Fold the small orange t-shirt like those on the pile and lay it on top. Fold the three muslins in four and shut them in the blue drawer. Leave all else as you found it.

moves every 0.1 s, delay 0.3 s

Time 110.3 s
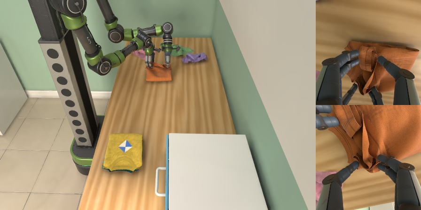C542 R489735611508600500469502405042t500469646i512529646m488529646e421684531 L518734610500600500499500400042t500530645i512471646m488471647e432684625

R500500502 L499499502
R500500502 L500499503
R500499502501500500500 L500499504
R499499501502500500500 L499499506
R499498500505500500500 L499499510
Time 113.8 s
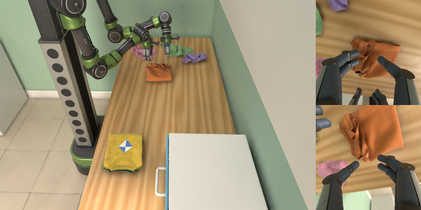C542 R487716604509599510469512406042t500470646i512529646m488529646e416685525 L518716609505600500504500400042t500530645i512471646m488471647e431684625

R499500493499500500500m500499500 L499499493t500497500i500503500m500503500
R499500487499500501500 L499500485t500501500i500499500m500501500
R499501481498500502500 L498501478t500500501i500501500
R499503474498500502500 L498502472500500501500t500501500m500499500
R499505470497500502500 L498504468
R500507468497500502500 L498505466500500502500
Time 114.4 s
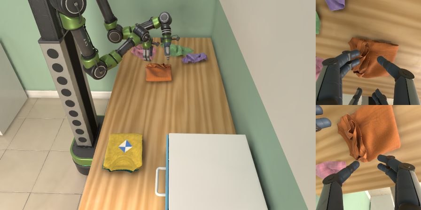C542 R487716602508599509469511406041t500470646i512529646m488529646e416685524 L518716606505600500504499400040t500530645i512471646m488473646e431684625

R500509469496500503500 L498508465
R500512470496500503500 L497510466500500502500
R500515471496500503500 L498513467
R501518474496500503500 L498516468500500502500
R501521476496500503500 L498519470
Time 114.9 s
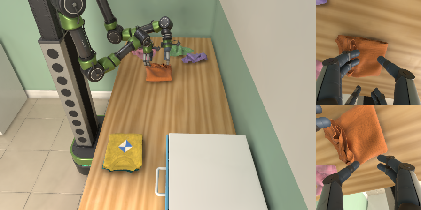C542 R487719590504600505469506405041t500471646i512529646m488528646e412686520 L517719592503600500504500400041t500530645i512472646m488472647e432684622

R501524479 L498523474
R501527483 L498527479
R500529489 L499531486
R500531494 L499532492
R499530497 L499531497
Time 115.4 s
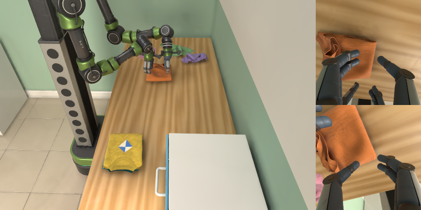C542 R487728579500600500469500405041t500471646i512529646m488528646e410686517 L517727580500600500504500400041t500530645i512472646m488472647e433683619

R499526499 L499528499
R499520499 L499522500
R499513500 L499514500500500500500
R499507500 L499507500
hold
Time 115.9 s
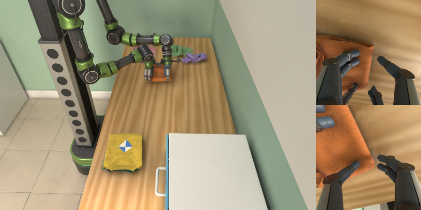C542 R488740577500600500469500405041t500471646i512529646m488528646e408686516 L516739577500600500504500400041t500530645i512472646m488472647e432683618

R499501500
L499501500
Rt500499500 Li500499500m500499500
hold
R499501499502500500500 L499501500502500500500
R499501499505499500500 L499502499505500500500i500500501
R499502499508499500500 L499502499508500500500m500499501
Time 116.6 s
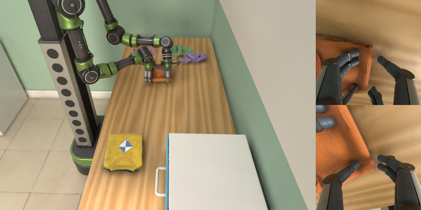C542 R488742577500600500469500405041t500471645i512529646m488528646e408686516 L516742577500600500504500400041t500530645i512472646m488472646e432683618

R500503499510500500500 L499503498510500499500
R500502499509500500500t500501500i500499500m500499500 L499502500509500499500t500499500i500501500m500501500
R500501501t500506499i500496499m500495499 L499502501t500493499i500505499m500505499
R500500503t500505500i500496500m500495500 L499501503t500496500i500505500m500505500
R501500504i500496500 L499500504t500499500i500501500m500501500
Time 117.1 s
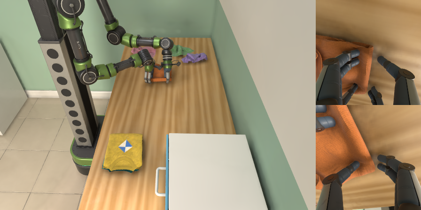C542 R488743577500600509469509405041t500470645i512529646m488528646e406686515 L516743577501600510504510401041t500530645i512472647m488472647e433683617

Rt500504501i500497501m500496501 L499499504t500495499i500505499m500504499
R500500503i500496500 L499500504500500500500t500498500i500503500m500502500
R500499503t500504500i500496500m500495500 L499500504t500496501i500504501m500503501
R500499504t500504500i500495500 L499500504t500497501i500504501m500502501
R500500504t500505500i500495500m500494500 L499499504t500496501i500504500m500503501
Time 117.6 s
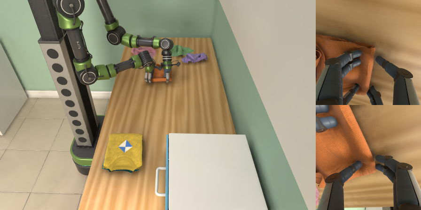C542 R488743578500599513469512406030t500476645i512524646m488523647e406686515 L516743578501599513504513401030t500524645i512477646m488476645e433683617

R501500504i500496500m500496500 L499500505t500495500i500504500m500504501
R501500504t500505500i500495500m500495500 L499500505t500495500i500505500
R500499504t500505500i500495500m500494500 L499500504t500494500i500505500m500504500
R500499504t500505500i500495500m500494500 L499500504t500495500i500505500m500504500
Rt500505500i500495500m500494500 L499500503t500495500i500505500m500504500
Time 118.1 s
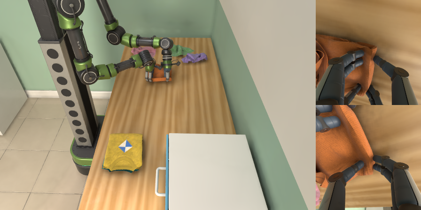C542 R489743579500599512469512406019t500482646i512518646m488517647e407686515 L516743580501599513504513401019t500519646i512483647m488482646e433683617

R500500502t500506500i500495500m500493499 Lt500494500i500505500m500504501
Rt500506500i500495500m500493499 Lt500494500i500506500m500504501
Rt500506499i500494500m500493499 Lt500494499i500506499m500505500
Rt500502499i500494499m500493499 L499501501t500499499i500507499m500507499
Ri500493499m500492499 Lt500499499i500508499m500507499
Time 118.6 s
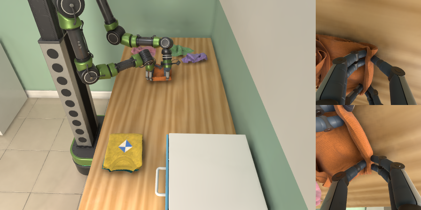C542 R489743580500599512469512406007t500487646i512512647m488511647e407686516 L516742581501599513504513401008t500513646i512488647m488487647e433683617

Ri500493499m500497499 Lm500507499
Ri500493499 Li500508499m500507499
Ri500492499 Lt500491497i500508497m500506498
Ri500497498m500496498 Lt500482492i500514493m500513494
Rt500512495i500491496m500489496 Lt500474486i500520489m500519490
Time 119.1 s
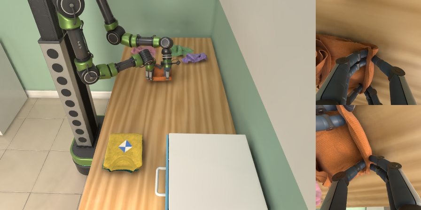C542 R489743581500599512469512406005t500486647i512509648m488508648e408686516 L516742581501599513504513401007t500515647i512491648m488490648e433683617

Rt500521490i500485492m500482492 Lt500473486i500521489m500519490
Rt500526486i500479489m500478489
hold
Ri500480490
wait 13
R499499500 L499499501
R499496501 L499497501499499500500
R499492501499501500500 L499493501
R500488502498501500500 L499489502498499500500t500475487
R500485503497502500500 L499485502497498500500
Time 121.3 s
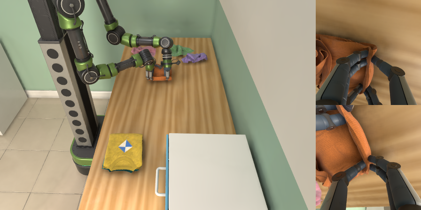C542 R489742581500599512469512406003t500487646i512507647m488507647e408686516 L516742581501599513504513401003t500513646i512493648m488492647e433683617

R499483503 L499483502497498500500
R499482503497501500500 L499482502497498500500
R499482503497501500500 L499482502497498500500
R499483502497501500500 L499483501497498500500
R499484502497501500500 L500484501497498500500
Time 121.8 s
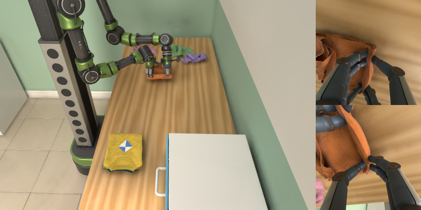C542 R489737581500600510468509406003t500487646i512507647m488507647e408686516 L516737582501600510506510401003t500513646i512493647m488493647e432684618

R499487502 L499487501
R499490502498501500500 L499490501498499500500
L499494501
hold
hold
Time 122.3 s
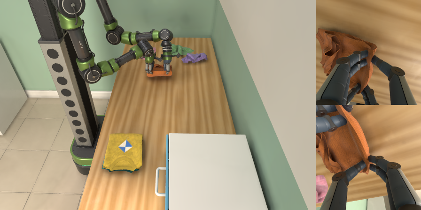C542 R489731582501600506467505406003t500487646i512507647m488507647e410686517 L516731582500600506509506401003t500513646i512493647m488493646e431684619

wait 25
R500498501 L499498500
R500496502 L499496501
R499492503 L500492503
R499488505499501500500 L500488505499499500500
R499485507 L500484507
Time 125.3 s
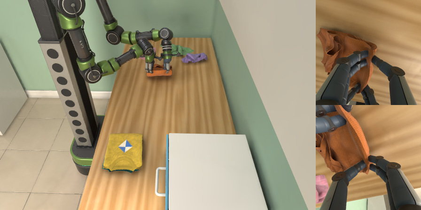C542 R489730583500600505466504406003t500487646i512507647m488507647e410686518 L516730582500600505509505401003t500513646i512493647m488493646e431684619

R499483508499501500500 L499483508499498500500
R499481509499501500500 L499481508499498500500
R499480509499501500500 L499481508
R499480508498501500500 L499481508498499500500
R499481508498501500500 L499481509498499500500
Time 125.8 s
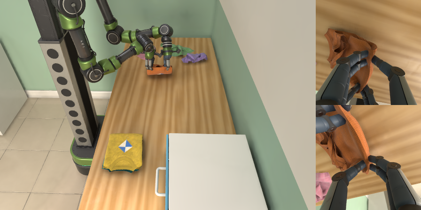C542 R489725585500600504465504406003t500487646i512507647m488507647e412686519 L516724585500600504510504401002t500513646i512493647m488493646e432684620

R499481509 L500480509
R500481509499501500500 L499481508499498500500
R499483508499501500500 L500482507499498500500
R499484507499501500500 L499484507
R499488505499501500500 L500487505499499500500
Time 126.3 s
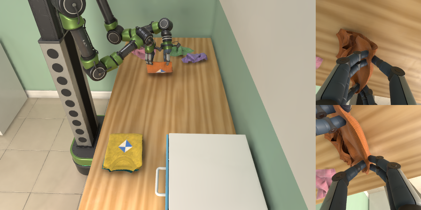C542 R489717589500600501464501407003t500487646i512507647m488507647e415685522 L516717588500600502512501401002t500513646i512493647m488493646e432684621

R499491503 L499491503
hold
hold
R499499500 L499499500
hold
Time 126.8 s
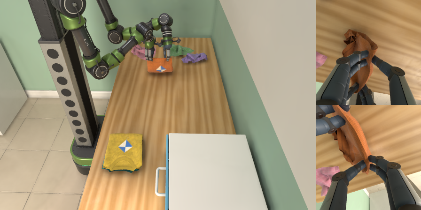C542 R489712591500600500463500407003t500487646i512507647m488507647e418685525 L517711591500600500514500401002t500513646i512493647m488493646e433683621

hold
R499499500 L499499500
R499495500e501496501 L499495500e501496500
R499489500e501490501 L499489500e501490500
R499481500e501482501 L499481499e501482500
R499474500e501476501 L499474499e501476500
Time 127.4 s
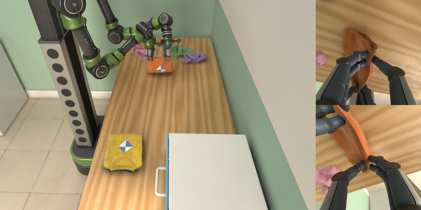C542 R489711591500600500463500407003t500487646i512507647m488507647e418685525 L516711591500600500514500401002t500513646i512493647m488493646e433683621

R499468499e502473502 L499468499e502473500
R499468499e502472501 L499468500e502472500
R499469499e502472501 L499469500e502472500
R499471500e501472501 L499471500e501472500
R499472500e501472501 L499472500e501472500
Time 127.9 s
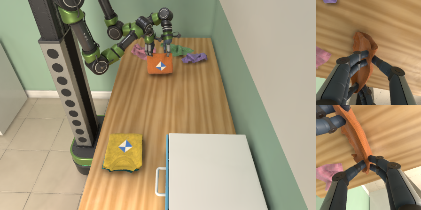C542 R489702591500600500463500407003t500487646i512507647m488507647e419678525 L517702591500600500514500401002t500513646i512493647m488493646e434676621

R499473500e501472500 L499472500e500472500
R499472499e501472501 L499471499e501472500
R499472499e501472500 L499472499e500472500
R499472499e501472500 L499472499e500472500
R499472500e501472500 L499472500e500472500
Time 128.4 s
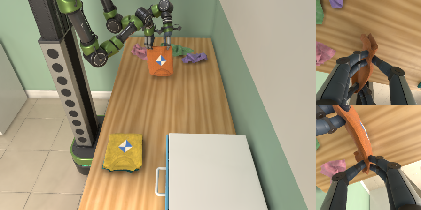C542 R489690591500600500463500407003t500487646i512507647m488507647e419666525 L517690591500600500514500401002t500513646i512493647m488493646e434665621

R499472500e501472500 L499472500e500472500
R498474500e500472500 L499474500e500472500
R498478500e499473499 L499478500e498473500
R498485499e499480499 L498485499e498480500
R499492499
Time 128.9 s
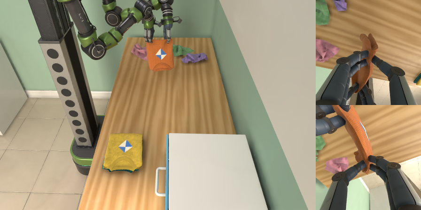C542 R489678591500600500463500407003t500487646i512507647m488507647e419655525 L517678591500600500514500401002t500513646i512493647m488493646e434653621

L499497499
hold
hold
hold
hold
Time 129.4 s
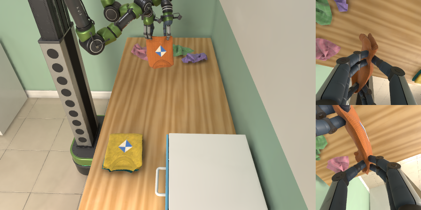C542 R489674591500600500463500407003t500487646i512507647m488507647e418647525 L516674591500600500514500401002t500513646i512493647m488493646e433646621

hold
hold
hold
R499499500
hold
